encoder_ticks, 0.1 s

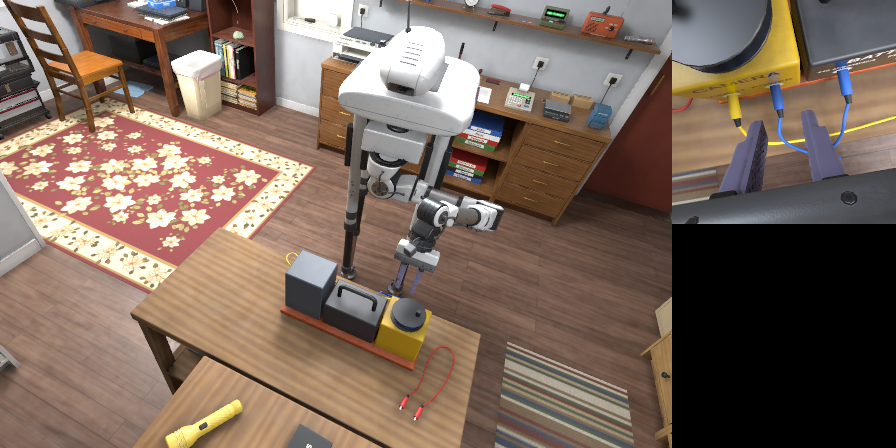R joints -90 87 61 127 88 94 148, 634 175 983, 42 -3 -91, -7 -100 0, 30. Torso joints 547. Base. Camera 1344 147 1807, -71 -19 -68, -34 94 9
1022,3037,2741,3489,3050,3118,3735,30,547,0,0,2048

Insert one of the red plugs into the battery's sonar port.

1021,3035,2741,3488,3050,3117,3737,30,547,0,6,2048
